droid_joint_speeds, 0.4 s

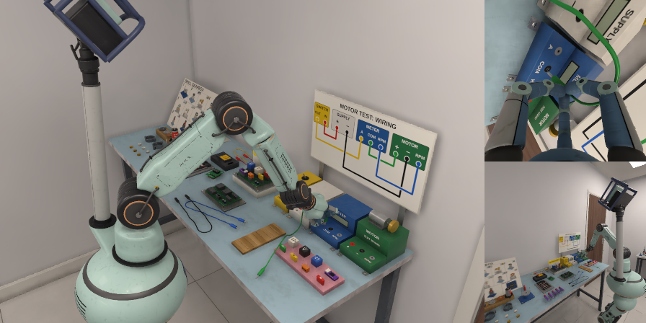R joints 21 38 109 126 26 -147, 611 -148 106, 72 9 -69, 69 7 72, 1, tips 0 -8 131, 9 3 134, -9 3 134. Torso joints 299. Base. Camera -311 -998 998, 48 73 -48, 83 -56 -2

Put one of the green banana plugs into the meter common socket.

[0.01, 0.07, -0.05, 0.05, 0.05, -0.04, 1.00, 0.000, 0.000, 0.000, 0.000, 0.000, 0.000, 0.000, 0.000, 0.000, 0.000, 0.000, 0.000, 0.000]
